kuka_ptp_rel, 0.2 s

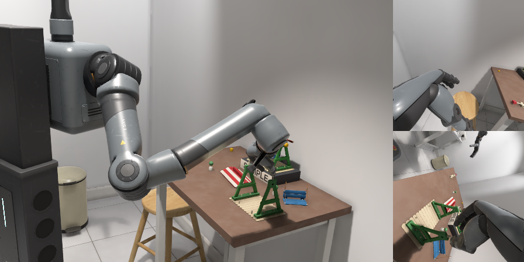R joints -30 33 54 117 95 -83 -100, 338 -558 163, 59 -21 -78, 41 91 7, 24, tips 17 27 124, 25 67 125, 6 67 124, -13 40 67. L joints -20 51 17 131 75 -59 35, 468 303 185, 5 -64 -77, -100 -9 1, 96, tips 17 13 122, 29 -106 123, 6 -107 125, -18 -107 121. Torso joints 656. Base. Camera -624 -963 579, 79 55 -29, 58 -81 5

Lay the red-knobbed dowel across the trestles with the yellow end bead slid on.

R: GRIP(37.8)
R: SET_thumb({thumb_x -0.6, thumb_y -16.1, thumb_z 1.0})
R: SET_index({index_x 1.6, index_y 17.7, index_z 2.0})
R: SET_middle({middle_x 0.0, middle_y -12.0, middle_z -12.4})
